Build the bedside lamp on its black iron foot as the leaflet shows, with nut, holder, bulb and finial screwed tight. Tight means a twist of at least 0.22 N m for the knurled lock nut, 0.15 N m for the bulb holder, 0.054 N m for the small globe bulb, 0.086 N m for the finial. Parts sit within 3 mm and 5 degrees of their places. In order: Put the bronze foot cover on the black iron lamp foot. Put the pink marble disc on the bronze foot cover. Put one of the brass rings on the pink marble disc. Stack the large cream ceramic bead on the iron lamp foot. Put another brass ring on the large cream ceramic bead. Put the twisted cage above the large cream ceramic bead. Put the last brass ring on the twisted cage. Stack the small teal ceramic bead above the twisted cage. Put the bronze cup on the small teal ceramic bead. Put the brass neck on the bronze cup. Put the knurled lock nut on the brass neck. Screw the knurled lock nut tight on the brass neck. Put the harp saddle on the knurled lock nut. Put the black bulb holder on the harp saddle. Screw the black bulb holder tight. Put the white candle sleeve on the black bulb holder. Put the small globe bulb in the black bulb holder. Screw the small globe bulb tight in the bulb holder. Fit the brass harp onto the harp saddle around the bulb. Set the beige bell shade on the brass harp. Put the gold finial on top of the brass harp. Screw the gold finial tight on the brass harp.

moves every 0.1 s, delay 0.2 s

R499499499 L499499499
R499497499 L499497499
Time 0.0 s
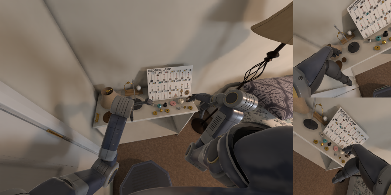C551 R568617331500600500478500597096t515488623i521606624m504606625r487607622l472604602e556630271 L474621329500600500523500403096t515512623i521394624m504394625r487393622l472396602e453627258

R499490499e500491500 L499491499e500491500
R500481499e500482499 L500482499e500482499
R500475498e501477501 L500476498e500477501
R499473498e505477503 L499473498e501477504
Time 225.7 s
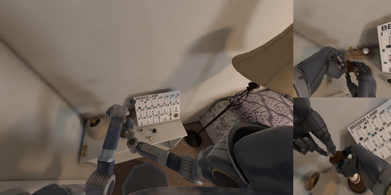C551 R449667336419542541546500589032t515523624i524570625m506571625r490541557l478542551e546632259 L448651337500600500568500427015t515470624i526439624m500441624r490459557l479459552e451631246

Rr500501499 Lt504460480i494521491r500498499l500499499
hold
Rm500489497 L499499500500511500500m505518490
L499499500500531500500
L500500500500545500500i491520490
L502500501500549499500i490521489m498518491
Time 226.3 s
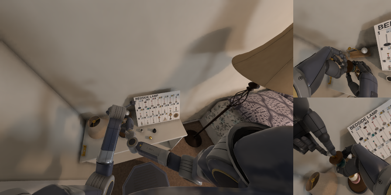C551 R449667336419542541546500589032t516523624i524570625m506571625r490543556l478542551e546632259 L447651336499600500558500419016t514470624i529441624m504438625r490458556l478458551e450631245

L503500500500550499500
L502500499501550499500t510461482i500520492m497516493r500499499
L501500499501549499500t509460481m500517492
L501500499500549500500t507458479i502523491m501517491
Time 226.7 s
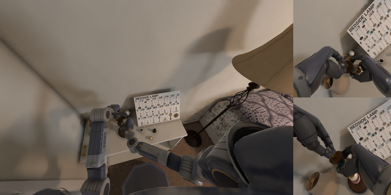C551 R449667336419542541546500589032t516523624i524569625m506571625r490543556l478542551e547632259 L448651337500600500488500401019t512472624i517437625m504439624r490458556l478458551e447632241

L502500499500544500500i498524490m500517491
L503499499500534499500e499493527
L503499498500526500500
L503499497500524500500
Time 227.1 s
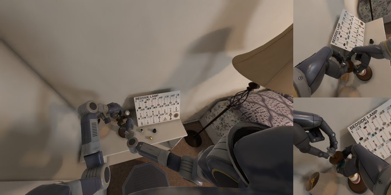C551 R449667336419542541546500589032t516523624i524569625m506571625r490543556l478542551e547632259 L448651337500600501429501430019t516472624i524437625m507439625r490457555l478458551e446630252

L503499497499523500500
L503500497499523500500
L503499497499518500500
L502499497499509500500t503458479i495524489m499516492
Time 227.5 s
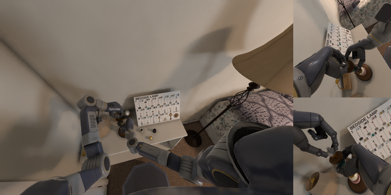C551 R449667335419542541546500589032t516523624i524569625m506571625r490543556l478542551e547632259 L448651337500600501411501455019t516472624i525437625m507439625r490457555l478458551e444627260

hold
hold
Lt502467487i499519493m499512494
Lt500488497i501507498m500504498
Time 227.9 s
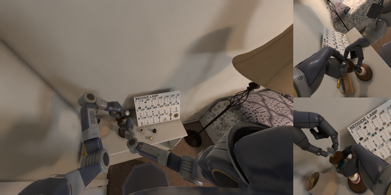C551 R449667335419542541546500589032t516523624i524569625m506571625r490543556l478542551e547632259 L448651337501600501405501470019t516472624i521436625m507439625r490457555l478458551e443625264

Lt500501500i501499500m500499500
L502500497499497500500t500502500i500498500m500498500
Rt501519495i499491498 L501500497499482500500t500502500i500497500m500497500
L501500498500465501500t500503499i500496500m500496500
L501500498500457501500t500505499i501493500m500490500r500502504l501502502
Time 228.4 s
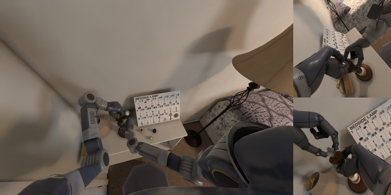C551 R449667335419542541546500589032t516523624i524569625m506571625r490543556l478542551e547632259 L448650337501600501405501470023t516474624i522435625m507438625r490457555l478458551e443625264

L500500499500455500500i501496500m499492500l500501503
L500500499500455500500t500502500i501497500r500502507l501502506
L500499499500456500500t500499501r500500504
L500499499501456501500r500500503l500501502
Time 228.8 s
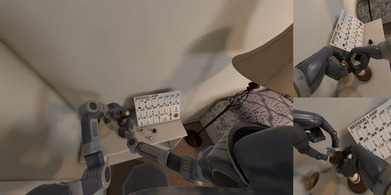C551 R449667336419542541546500589032t516523624i524569625m506571625r490543556l478542551e547632259 L448651337500600500432500426033t515479624i522430625m507431625r490458557l478459552e446630250

L500499499501456501500r500500502l500500502
L500499499500456500500
L500500500500456500500r500500502
Rm499490497 L501500500500456500500r500500502l500500502
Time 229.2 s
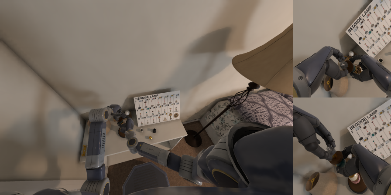C551 R449667336419542541546500589032t516523624i524569625m506571625r490543556l478542551e547632259 L448651337500600500502500400036t515479624i523428625m506428625r490459563l478461557e447632240

L501499499500459500500
L500499499500474501500r500501501
L500500499500490500500
hold
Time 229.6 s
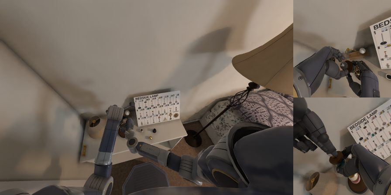C551 R449667336419542541546500589032t515523624i524569625m506571625r490543556l478542551e547632259 L448651337500600500562500422036t515478625i523428625m506428625r490459565l478461559e450631245

L500499499500501500500
hold
hold
hold
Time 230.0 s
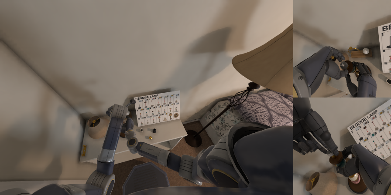C551 R449667336419542541546500589032t515523624i524569625m506571625r490543556l478542551e547632259 L448651337500600501568501427036t515478625i523428625m506428625r490460566l478461560e451631246

L500500499t500495500i501505500m500504500
hold
Lt500495500i500505500m500504500
Lt499500500i500505500m500504500
Li500505500m500504501
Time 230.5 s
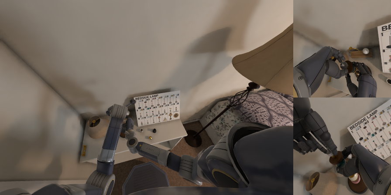C551 R449667336419542541546500589032t515523624i524569625m506571625r490543556l478542551e547632259 L448651337500600501568501427030t515475625i524432625m506431625r490460566l478461560e451631246

Lt500501500i500505500m500504501
Li500505500m500505500
Li500501500m500506500
Lt500497499i500502499m500502499
Lt501481495i498509497m500508496r500500499l501500499
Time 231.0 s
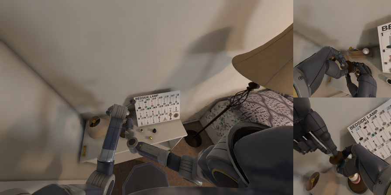C551 R449667336419542541546500589032t515523624i524569625m506571625r490543556l478542551e547632259 L448651337500600501568501427025t515476625i524437626m506435626r490460566l478461560e451631246

Lt503466488i497516494m499515492r500500497l501500497
Li497516494
Li497516494m499515493r500500497
Lr500500497l501500498
Lm500516493l501500498
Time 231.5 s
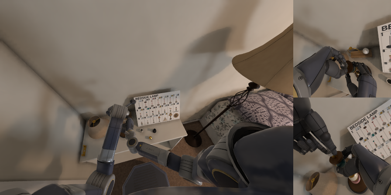C551 R449667336419542541546500589032t515523624i524569625m506571625r490543556l478542551e547632259 L448651337500600500568501427020t515473624i524439625m506438625r490460563l479461557e451631246

Lr500500497l500500498
Lr500500497l500500498
hold
Lr499499498l500499498
hold
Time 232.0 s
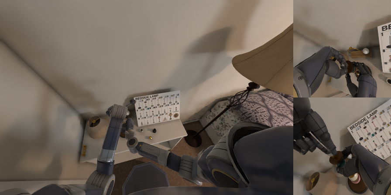C551 R449667336419542541546500589032t515523624i524569625m506571625r490543556l478542551e547632259 L448651337500600500568501427020t515473624i523439625m507438625r491460559l479461554e451631246

hold
Lt504469488r500499499l500499498
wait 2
L500499499500511500500r500499499
L500500499500531500500
L501500499500544500500
L501500499500549500500t500465486i497519493m498516492r500499499
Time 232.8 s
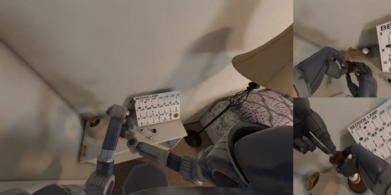C551 R449667336419542541546500589032t515523624i524569625m506571625r490543556l478542551e547632259 L448651337500600500563500422020t516473624i523439625m507438625r490459557l478459551e450631245

Rt500519495i498490497 L502500499500550500500t499462483i497522491m498517491
L502500498500549500500t498458480i497524490m499519490
L501500499500549500500t495460480i497524489m501517490
L501499499500550500500e501494531
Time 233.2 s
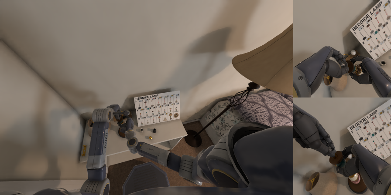C551 R449667336419542541546500589032t515523624i524569625m506571625r490543556l478542551e547632259 L448651337500600500498500400017t522471624i523438626m504440625r490458556l478459551e447632241

Rt501521494i499489497m501489496 L501499499501544499500t493462481i491518492m501518490
L501499500501534499500i490515493m502520489
L501498501500526500500
Rt500521494 L501499501500523500500t492465482i492518492m505520489
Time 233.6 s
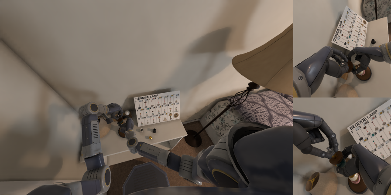C551 R449667336419542542546500589032t515523624i524569625m506571625r490543556l478542551e547632259 L448651336500600500434500425011t523468623i530444624m501440624r490457556l478459551e446630251

L501499501500523500500t490466482i492520490
L502499501500524501500
L500499501500518501500t489465482i494520491m500522488
L498499502500508501500
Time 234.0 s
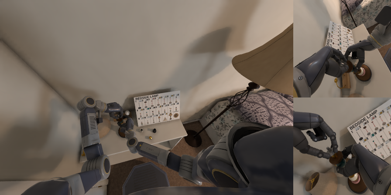C551 R449668336419542542546500589032t516523624i524569625m506571625r490543556l478542551e547632260 L448651336501600500411501455013t523468623i526441625m505438626r490457556l478459551e444627260

hold
Rt499518495i497485496m499486495 Lt502468483i501512495m495519491
hold
Lt502472486i501510496m495516493r500500501l500500501
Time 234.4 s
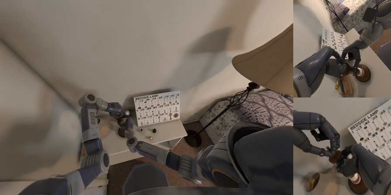C551 R448667337419542542546500589031t516526624i525572625m507573626r490543556l478542551e546632260 L449651335501600499404501471000t518461621i518452621m510442623r490457556l478459551e443625264

Lt498493497i501500499m498502498r500501502
Lt496516503i501487501m500486502r500502506l501502505
Rt499517495i498486497m500488496 Lt495525505i501484501m501482503r500502509l501502508
Lt493529505i501486501m501481502
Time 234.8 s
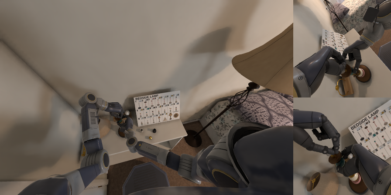C551 R448667336419542541545500589031t516525624i524571625m506572625r490543556l478542551e546632260 L449651336501600500404501471000t520454620i523446624m505447623r490457556l478459551e443625264

Ri498488497 Lt489532505i500492501m500491501
Rt499517495i498490497m500491497 L496501501500488501500t487532504m500498500r500500502
Rt500515496i498489497 L497502500500471500500t488525501
Rt501510498i499491498m500497500 L499501500500459500500t491514499
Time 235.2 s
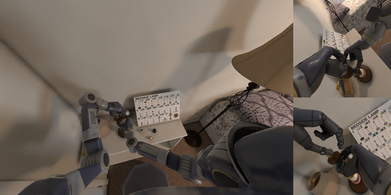C551 R448667336419542541545500589030t515524624i524569625m506569625r490543556l478542551e546632260 L449650336501600500404501471018t523462621i524430625m506428625r490460565l479461559e443625264

Rt501504500i499495499m500500501r500500501l500500501 L500500499500455500500t501494500
Rt501503500m500501501r500500502l501499502 L499500499500454500500t505487501
Ri499496500r500499503l501499503 L499500500500454500500t505486501
Rm500499500 L500499500500465500500t503492500
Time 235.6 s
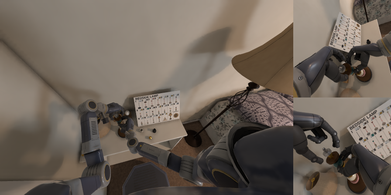C551 R449667335419542541545500589024t514527623i524567625m506565624r490543556l478542551e547632259 L448651337500600500428500431051t509493624i523428626m506428625r490460566l479461559e446630252

L500499500501483500500
Rt502505500
Rt502504500l500500499
Rt502502500i500498499m500501500
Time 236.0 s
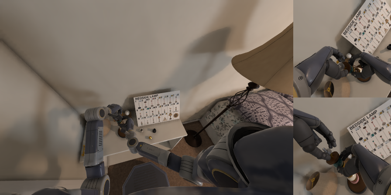C551 R449667336419542541545500589026t514525624i523567626m506565625r490542559l479541554e546632259 L448651337500600501478501402036t514479624i523428626m506428625r490460566l479461559e446632242

Rl500500501
Rt501501500i500499499m500502500r500500501
Rt501500500i500499500r500500502l500499502
Rt501502500
Rt502506499i500497500m500499500
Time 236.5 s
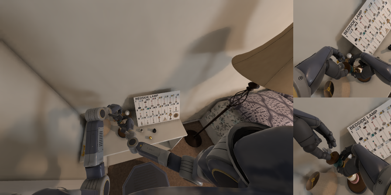C551 R449667336419542541545500589027t514525624i524567625m506566625r490542559l478541554e547632259 L448651337500600501478501402035t515478624i523428626m506428625r490460566l479461559e446632242

Rt502509498i499496499m500498499r500500499l501500499 Lt500496500i500506500m500505500
hold
Rt502508499l500501499 Lt500496500i500506500m500505500
Rm500499500 Lt500496500i500506500m500505500
Rt503507499 Lt500496500i500506500m500505500
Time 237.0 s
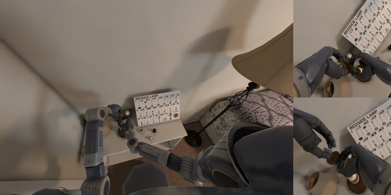C551 R449668335419542541545500589029t514523624i523568625m506566624r490541560l479540555e547632259 L448651337500600501478501402029t515476624i524432626m506431625r490460566l479461559e446632242

Lt500495500i500506500m500505500
Lt500500499i500507500m501500500
Li500506500m500499500
Li500507499
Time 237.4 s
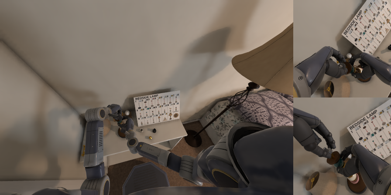C551 R449668335419542541545500589029t514523624i523569625m506566624r490541560l478541554e547632259 L448651337500600501478501402021t515473625i524439626m506435626r490460566l479461559e446632242

Lt500499500m500502499
Lt501487497i499506497m500508497r500500498l500500499
Lt502478494i498508496m500512495r500500497l500500497
Lt502478493i498508496m499512495
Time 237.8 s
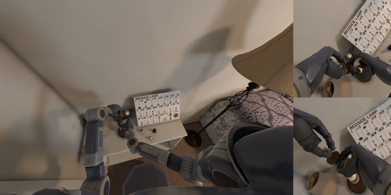C551 R449668335419542541545500589029t514523624i523569625m506566625r490541560l478541554e547632259 L448651337500600501478501402018t515473624i524447625m506434626r490460566l479461559e446632242

Lt502476492i498507497m499514494r500500497
Lt502473489i498507497m499517492r500500497l501499498
Rt504507499i500495499 Lt500475489i498508496m499518491l501499498
Lt500472486i498510494m498520490r500500497l501499498
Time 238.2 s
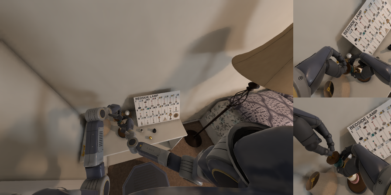C551 R449668336419542541545500589029t514523624i523569625m506566625r490541560l478541554e547632259 L448651337500600501478501402005t518465622i522453622m506436625r490460563l479461557e447632242

Lt501469484i497512493m498522489r500500497l500500498
Rt503509499m500499500 Lt503470483m500516492l500500498
Rt502511498i499498500m500498500 Lt504471483i498519491m502515493r499499497l500500498
Rt502513498i499498500r500501499l501500499 Lt504472484i495519491m501514493l500499498
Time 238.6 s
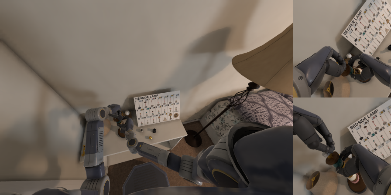C551 R448668335419542540545500589030t516521625i524566625m506566624r490541560l478541554e546632259 L448651337501600501478501402000t516458621i520450623m503444622r491460560l479460554e447632242

Rt502514497m500498499r500501498l501501498 Lt504477487i494520491
Rt502512498m500500499r500501497 Lt504476486i493521490m498514493r500499499l500499499
Rt502510499i500499500m500501500l500501498 Lt501508506i501498501m502494503r500501509l500502508
Rt502508499m500502501l500500499 L497500497499504501500
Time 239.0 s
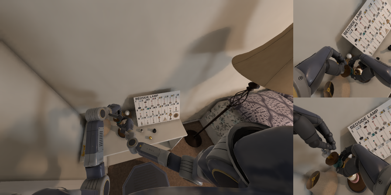C551 R448668335419542540545500589029t515521625i523566625m506564624r490542559l479541554e547632259 L448651337501600501478501402000t515451618i523451624m506447622r490459557l479459552e447632242

Rt502507499m500502501r499500500l500499500 L498501497499513501500t502508506
Rt502506499r500499502l500499502 L498501498499520500500t501502501i498505498m500502499
Rt501505499i500499499m500502500r500499503 L498501498500523500500t503487493i495514494m499511495r500499498l501500498
Rt501504499r500499503l501499503 L498501498500523500500t505474482i493521489m499519490r500500497
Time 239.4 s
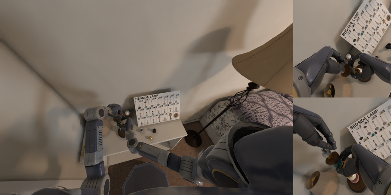C551 R448668335419542541545500589029t515522625i523567625m506565624r490543557l479541552e546632259 L448650337500600501469501405000t515449620i525448625m506442624r490460565l478461559e446631244

Ri500499500r500499503 L498501498500523500500t506473481i493521489m499519490r500500497
Rt501508499i500498500m500499500 L498500499500518500500t506474482i494520490r500500497l501500497
Rt501512498i499496500m500497500r500501500 L498500499500509500500m501516491r500500497
Rt502516497i499494499m500495499r500501498l500501498
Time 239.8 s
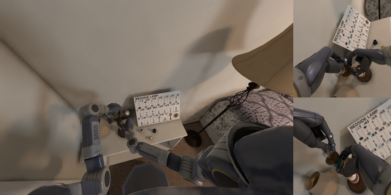C551 R449668335419542541545500589030t515522624i524568625m506567624r490541560l479540555e547632259 L448651337500600501439501421000t514446619i523453624m504445623r490460563l479461557e446630250

Rt502513497m500497499r500500497 L499500498r500499497l500500498
Rt502509498i500496498m500499499r500500497 Ll500500498
Rt502506499i500497499m500501500l500501498 Lt505478485i495516491m499514492r500500498
Rt502504499i500498499m500502500l500500499 Lt502496497i499502498m500503497r500500502l500500501
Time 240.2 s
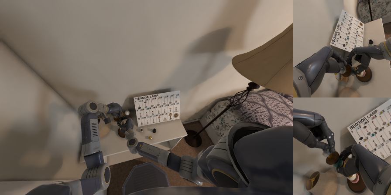C551 R449668335419542541545500589027t515524624i523568626m506565624r490542559l479541554e546632259 L448651337500600501432501426000t515446619i523453624m506445623r490460560l479461555e445630252

Rt502506499m500501500r500500501l500500501 Lt500521504i501484501m500489501r500501504l500500503
Rt502509499i500496500l500500501 Lt499532505i502478501m500483502
Rt502512498i499495499m500498499r499501500 Li501480502m500485503
Rt502514497m500497499r499501498l500501499 L498501498499500500500t500530507i500486501r500500502l500500502
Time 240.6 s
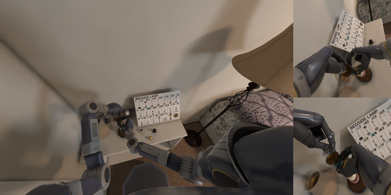C551 R449668335419542541545500589029t515523624i524568625m506566624r490542558l478541552e547632259 L448651337500600501432501426000t515446618i524450624m506443623r490460560l479461555e445630252

Rt500513497m500498500l500501498 Lt500527505i499495500r500500502
Rt500511498i500499500m500500501r500501498 Lt500529505m500499500r500500502
Rt500502500 Lt499512501r500500502l500500502
Rt500500501r500500501l501499501 Lt499498500
